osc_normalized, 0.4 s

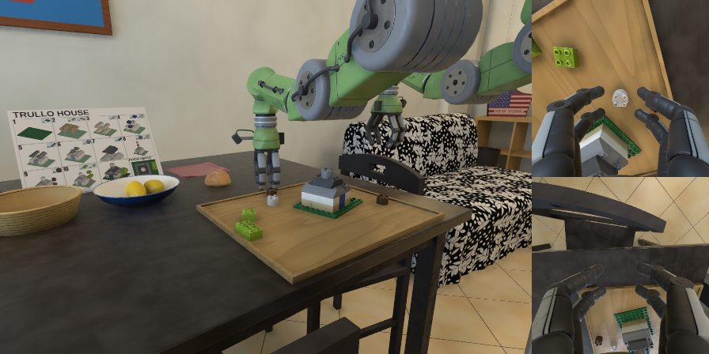R 477 -338 152, 0 0 -100, -100 2 0, 45, tips 18 -31 147, 18 30 147, -18 30 147, -18 -30 146. L 532 91 74, -1 0 -100, 91 -42 -1, 45, tips 19 31 147, 18 -30 146, -18 -31 147, -18 30 147. Base. Camera -137 540 303, 80 -54 -26, -56 -83 -1

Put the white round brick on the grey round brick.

[0.000, 0.000, 0.000, 0.000, 0.000, 0.000, 0.29, 0.000, 0.000, 0.000, 0.000, 0.000, 0.000, 0.000, 0.000, 0.000, 0.000, 0.000, 0.000, -0.001, 0.001, -0.058, -0.008, -0.003, -0.006, 0.29, 0.000, 0.000, 0.000, 0.000, 0.000, 0.000, 0.000, 0.000, 0.000, 0.000, 0.000, 0.000, 0.000, 0.000, 0.000]
